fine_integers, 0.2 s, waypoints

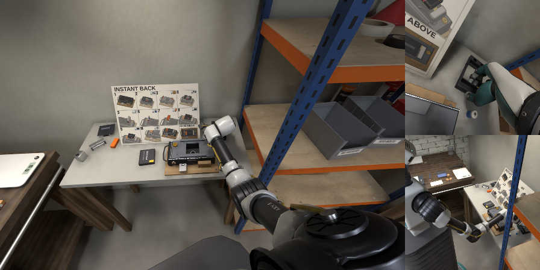R 601 -394 872, 7 -4 -100, 88 -48 8, 21, tips 15 28 124, 24 64 125, 7 64 125, -10 41 63, -21 39 57. Base. Head -26 46. Camera 66 -39 1537, 63 -30 -72, -44 -90 0
60145,-39432,87153,26399,15708,665,2102,1495,2782,12389,2378,6368,12519,664,6399,12503,-967,4058,6270,-2083,3915,5663,0,0,0,-4504,7980

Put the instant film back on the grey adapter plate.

60152,-39424,87190,26390,15705,673,602,1785,5467,11411,2171,4986,12031,558,5063,11929,-965,4058,5924,-1985,3915,5477,0,8,4,-4501,7980
